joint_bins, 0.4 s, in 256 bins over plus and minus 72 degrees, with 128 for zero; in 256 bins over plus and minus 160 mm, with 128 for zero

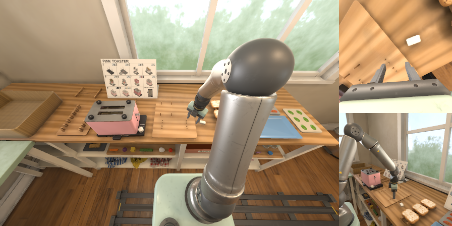R joints -2 18 -7 124 14 37 20, 449 -4 889, 3 11 -99, -59 -80 -11, 54. Torso joints 474. Base. Camera 9 150 1480, 64 0 -77, 0 -100 0

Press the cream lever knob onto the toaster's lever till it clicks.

137 134 126 120 115 132 102 126 128 128 128 128
